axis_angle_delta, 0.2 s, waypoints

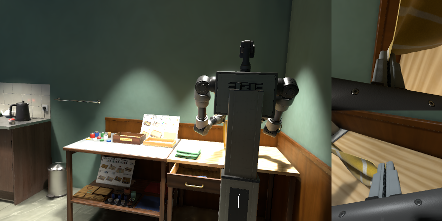R 714 -127 1103, 71 57 -42, 65 -76 6, 2. L 710 115 1103, 90 -12 -41, -41 6 -91, 2. Base. Camera -1502 104 1423, 96 25 -12, 26 -97 3

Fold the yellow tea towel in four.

right position: -1.6 4.2 -1.0; rotation: -0.50 0.13 0.86 0.3; gripper: 0.3
left position: -1.6 4.2 -1.0; rotation: 0.00 1.00 0.00 0.5; gripper: 0.0
base: 0.0 0.0 0.0
